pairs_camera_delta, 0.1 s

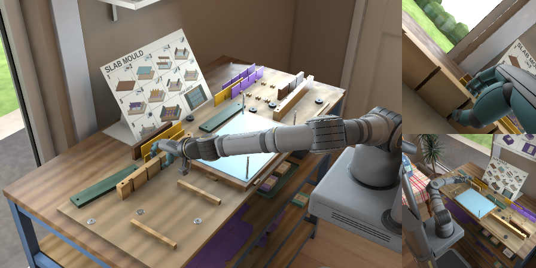R -128 81 1360, -37 58 72, -72 -67 17, 28, tips 13 19 104, 18 59 105, 4 60 105. Base. Camera 879, -1 -83 -56

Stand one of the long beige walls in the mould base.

position x=+0 y=+0 z=+0 grip=-10 thumb thumb_x=+0 thumb_y=+5 thumb_z=+0 index index_x=+0 index_y=-5 index_z=+0 middle middle_x=+0 middle_y=-5 middle_z=+0
